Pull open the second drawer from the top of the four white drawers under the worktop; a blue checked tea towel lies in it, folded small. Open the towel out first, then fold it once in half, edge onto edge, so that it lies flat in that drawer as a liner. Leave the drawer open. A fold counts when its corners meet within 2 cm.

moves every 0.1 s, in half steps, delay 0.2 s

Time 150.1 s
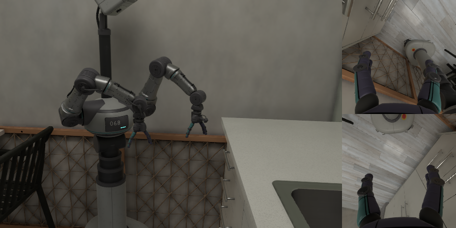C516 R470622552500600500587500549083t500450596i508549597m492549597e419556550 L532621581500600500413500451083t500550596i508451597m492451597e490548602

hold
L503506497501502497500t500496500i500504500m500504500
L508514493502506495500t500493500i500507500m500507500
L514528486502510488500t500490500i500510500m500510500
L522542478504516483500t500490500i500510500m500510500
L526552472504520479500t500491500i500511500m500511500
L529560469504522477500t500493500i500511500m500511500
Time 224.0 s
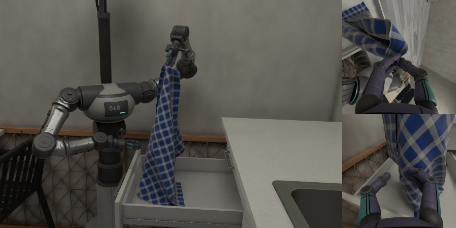C516 R467630570594518528529500404028t500481596i508519597m492519597e377618532 L498541576469575441469433432000t500504596i508498598m492498597e521553634

hold
hold
hold
hold
hold
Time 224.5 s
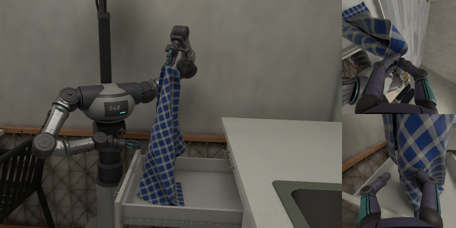C516 R467630570594518528529500404028t500481596i508519597m492519597e377618532 L498541576469575441469433432000t500504596i508498598m492498597e521553634

hold
hold
hold
hold
hold
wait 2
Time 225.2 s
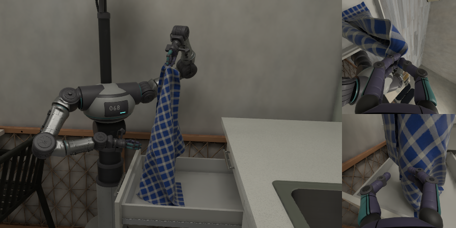C516 R467630570594518528529500404028t500481596i508519597m492519597e377618532 L498541576469575441469433432000t500504596i508498598m492498597e521553634

hold
R511500506499494498500
R522502513501488497500
R533504519501482497500
R542504524500478496500
R541502522500482496500
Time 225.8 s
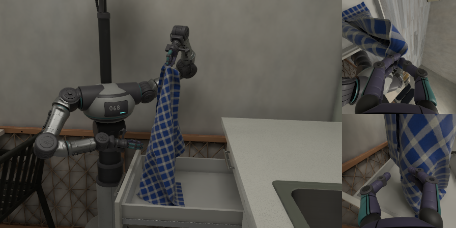C516 R471631573592516536537500407028t500481596i508519597m492519597e383618530 L498541576469575441469433432000t500504596i508498598m492498597e521553634

R535500518501490497500
R528498517
R523500514
R520500513
R520498513
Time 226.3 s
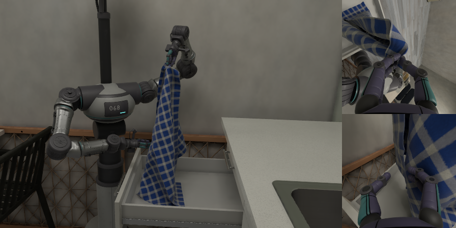C516 R479631578589514544545500411028t500481596i508519597m492519597e394618531 L498541576469575441469433432000t500504596i508498598m492498597e521553634

R518500512
R513500512
R507500508
hold
hold
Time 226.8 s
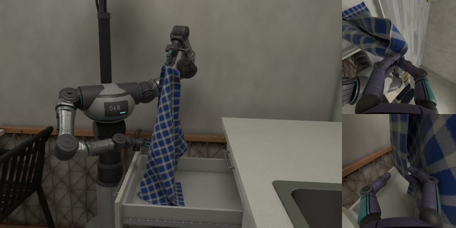C516 R484631581589514544545500411028t500481596i508519597m492519597e399619532 L498541576469575441469433432000t500504596i508498598m492498597e521553634

hold
hold
hold
hold
hold
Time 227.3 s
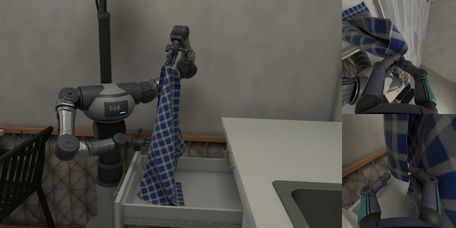C516 R484631581589514544545500411028t500481596i508519597m492519597e400619532 L498541576469575441469433432000t500504596i508498598m492498597e521553634

hold
hold
hold
hold
hold
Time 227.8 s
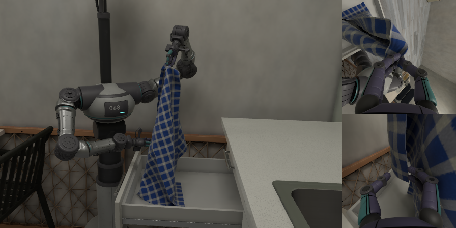C516 R484631581589514544545500411028t500481596i508519597m492519597e399619532 L498541576469575441469433432000t500504596i508498598m492498597e521553634

hold
hold
hold
R505500496503498497500 L496498501
R510502492504494494500 L492498501
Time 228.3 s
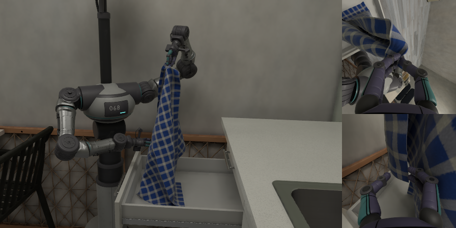C516 R484631581589514544545500411028t500481596i508519597m492519597e399619532 L498541576469575441469433432000t500504596i508498598m492498597e521553634

R511502496502488495500 L489500500
R512500502499484498500 L491500499
R507498506500484500500 L492500501
R500498506500488500500 L492498501
R498500505500492500500 L494498502
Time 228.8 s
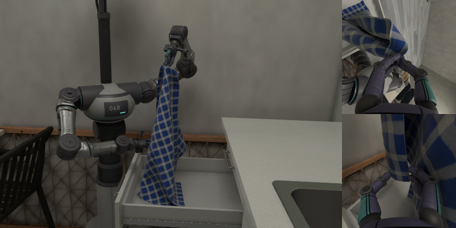C516 R487631580584511553553500415028t500481596i508519597m492519597e403617531 L496541576469574441469433432000t500504596i508498598m492498597e521552635

hold
L500500500
hold
hold
hold
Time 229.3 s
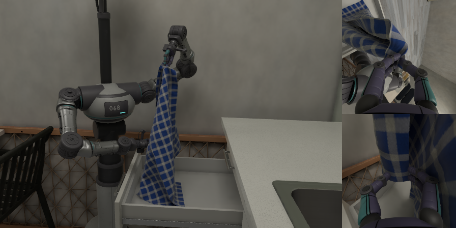C516 R487631581582511557557500418028t500481596i508519597m492519597e403616531 L495541576469574441469433432000t500504596i508498598m492498597e521552635

hold
hold
hold
hold
hold
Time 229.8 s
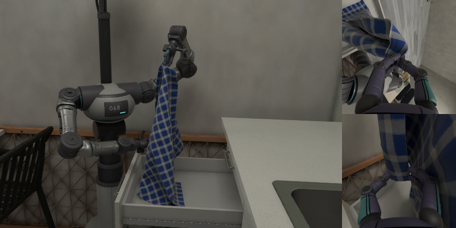C516 R487631581582511557557500418028t500481596i508519597m492519597e403616531 L495541576469575441469433432000t500504596i508498598m492498597e521552635

hold
hold
hold
hold
hold
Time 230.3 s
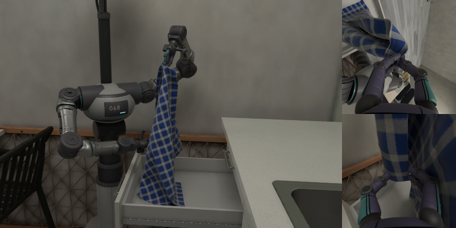C516 R487631581582511557557500418028t500481596i508519597m492519597e403616531 L495541576469575441469433432000t500504596i508498598m492498597e521552635

hold
R501500497 L496498506499504496500
R504500494 L494500513496506495500
R504498494 L493500516496506495500
R502498495 L494498513498506494500
L497498508
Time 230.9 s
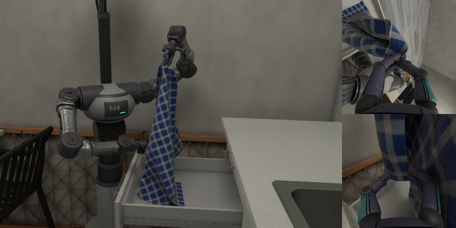C516 R487631580582511557557500418028t500481596i508519597m492519597e404616531 L494541578470574440464433435000t500504596i508498598m492498597e521553636

hold
hold
R500500500
hold
hold
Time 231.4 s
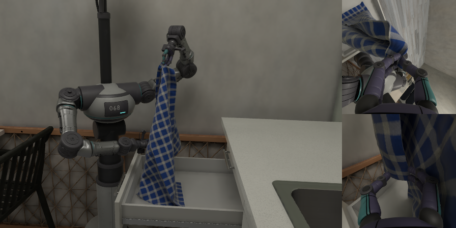C516 R487631580582511557557500418028t500481596i508519597m492519597e404616531 L494541579470575441463433436000t500504596i508498598m492498597e521553636

hold
hold
hold
hold
hold
hold
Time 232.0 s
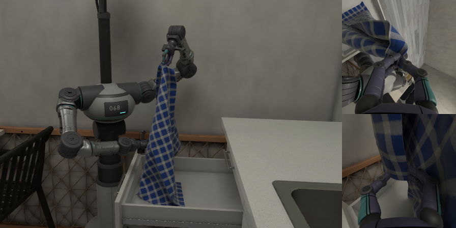C516 R487631580582511557557500418028t500481596i508519597m492519597e404616531 L494541579470575441463433435000t500504596i508498598m492498597e521553636

hold
hold
hold
hold
hold
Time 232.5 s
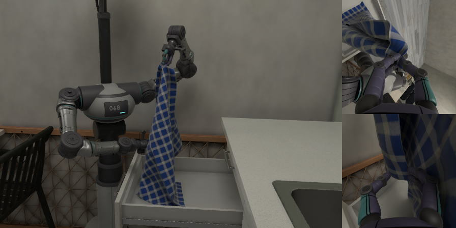C516 R487631580582511557557500418028t500481596i508519597m492519597e404616531 L494541579470575441463433435000t500504596i508498598m492498597e521553636

hold
hold
hold
hold
hold
hold
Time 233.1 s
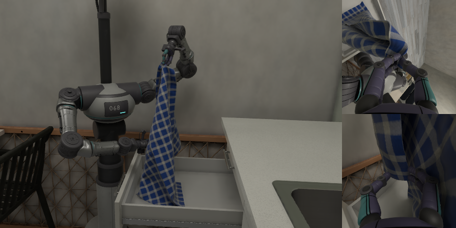C516 R487631580582511557557500418028t500481596i508519597m492519597e404616531 L494541579470575441463433435000t500504596i508498598m492498597e521553636

hold
R500506500499496503500t500498500i500501500m500501500
R499516498497492503500t500496500i500503500m500503500
R502528499495486504500t500497500
R502538499494480507500
R502540499493478509500
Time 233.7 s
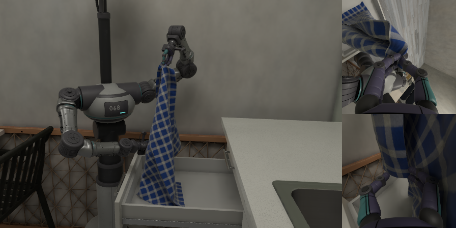C516 R487635580578514561562500421032t500478596i508521597m492521597e405614530 L494541579470575441463433435000t500504596i508498598m492498597e521553636

R502540499493478509500
R499532498494482507500
R499520498495488504500
R500510500
hold
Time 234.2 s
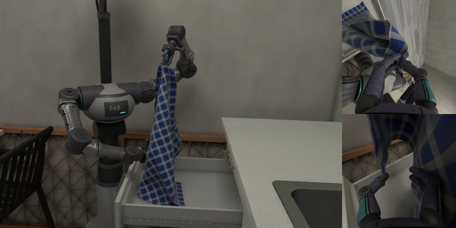C516 R487644580565522573575500433033t500477596i508522597m492522597e412611531 L494541579470575441463433435000t500504596i508498598m492498597e521553636

hold
hold
hold
hold
hold
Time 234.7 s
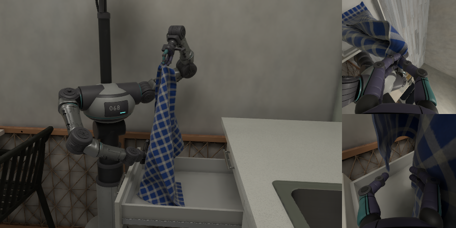C516 R487645580565523573575500434033t500477596i508522597m492522597e412611531 L494541579470575441463433435000t500504596i508498598m492498597e521553636

hold
hold
hold
hold
hold
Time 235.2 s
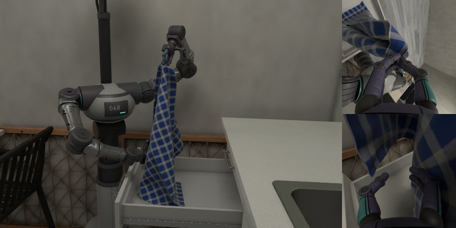C516 R487645580565523573575500434033t500477596i508522597m492522597e412611531 L494541579470575441463433435000t500504596i508498598m492498597e521553636

hold
hold
hold
hold
hold
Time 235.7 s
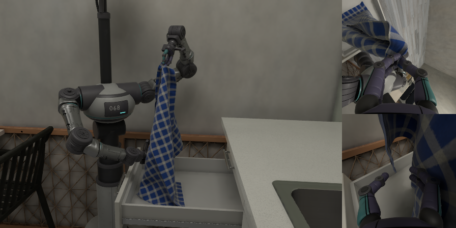C516 R487645580565523573575500434033t500477596i508522597m492522597e412611531 L494541579470575441463433435000t500504596i508498598m492498597e521553636

hold
hold
hold
hold
hold
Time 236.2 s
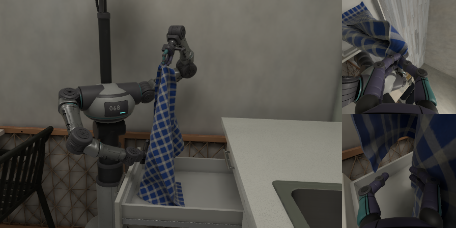C516 R487645580565523573575500434033t500477596i508522597m492522597e412611531 L494541579470575441463433435000t500504596i508498598m492498597e521553636

hold
hold
hold
hold
hold
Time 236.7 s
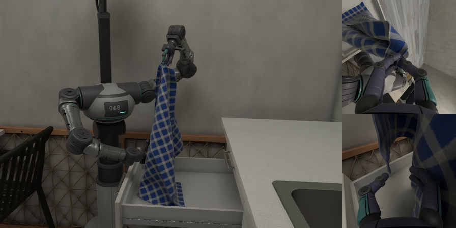C516 R487645580565523573575500434033t500477596i508522597m492522597e412611531 L494541579470575441463433435000t500504596i508498598m492498597e521553636

hold
hold
hold
hold
hold
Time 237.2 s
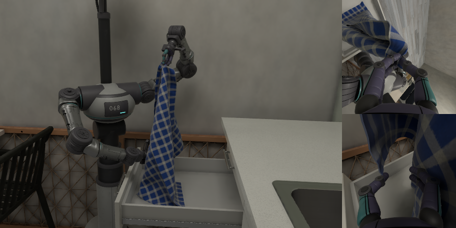C516 R487645580565523573575500434033t500477596i508522597m492522597e412611531 L494541579470575441463433435000t500504596i508498598m492498597e521553636

hold
hold
R493496503503500497500
R486492508507502495500
R480488510508504493500
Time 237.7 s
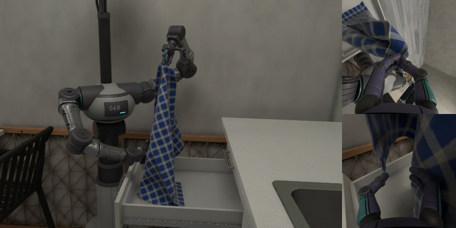C516 R487644580565521573575500434033t500477596i508522597m492522597e412612531 L494541579470575441463433435000t500504596i508498598m492498597e521553636

R480484510508506493500
R486476508505504496500
R495466504
R500462504
R501462502
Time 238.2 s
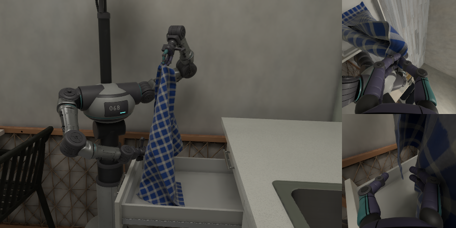C516 R483638582568515572573500431033t500477596i508522597m492522597e406613530 L494541579470575441463433436000t500504596i508498598m492498597e521553636

R501466502
R501472502
R501484502
hold
hold
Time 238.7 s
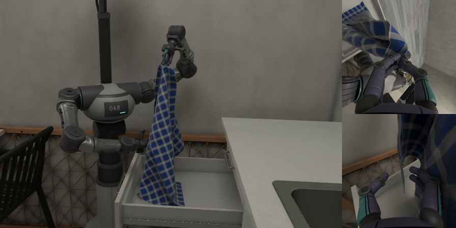C516 R483631583568515572573500431033t500477596i508522597m492522597e407608527 L494541579470575441463433435000t500504596i508498598m492498597e521553636

hold
hold
hold
hold
hold
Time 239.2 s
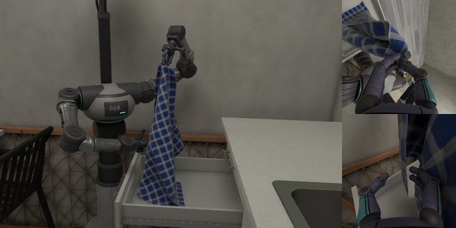C516 R484631583568515572573500431033t500477596i508522597m492522597e407608527 L494541579470575441463433436000t500504596i508498598m492498597e521553636

hold
hold
hold
hold
Rt500503500i500496500m500496500
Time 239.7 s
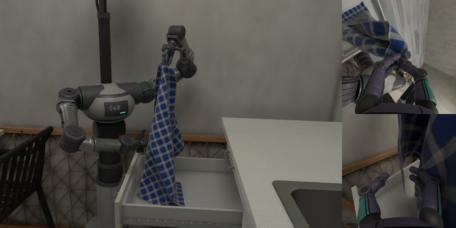C516 R484631583568515572573500431033t500477596i508522597m492522597e407608527 L494541579470575441463433435000t500504596i508498598m492498597e521553636

Rt500505500i500495500m500495500
Ri500495500m500495500
Rt500504500i500495500m500495500
Rt500504500i500495500m500495500
Rt500504500i500495500m500495500
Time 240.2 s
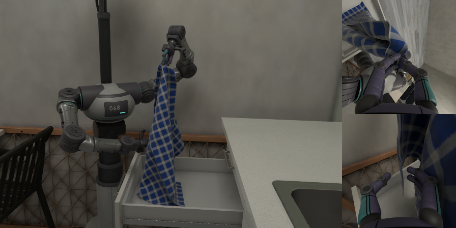C516 R484631583568515572573500431023t500482596i508517597m492517597e407608527 L494541579470575441463433435000t500504596i508498598m492498597e521553636

Rt500504500i500495500m500495500
Rt500504500i500495500m500495500
Rt500504500i500495500m500495500
Rt500504500i500495500m500495500
Rt500504500i500495500m500495500
